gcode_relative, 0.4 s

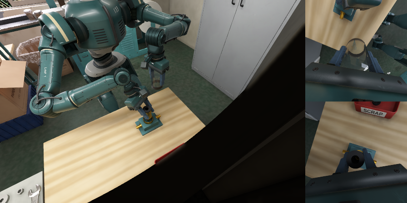R 496 -130 105, 48 12 -87, 22 -97 -1, 36. L 429 7 183, -1 0 -100, -100 6 1, 58. Base. Camera 789 -369 622, -48 44 -76, 73 69 -6

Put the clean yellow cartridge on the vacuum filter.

T1 G91 G1 X-2.4 Y-1.1 Z-8.6 A0.0 B0.0 C0.0 S28.5
T2 G91 G1 X0.0 Y0.0 Z0.0 A0.0 B0.0 C0.0 S50.5
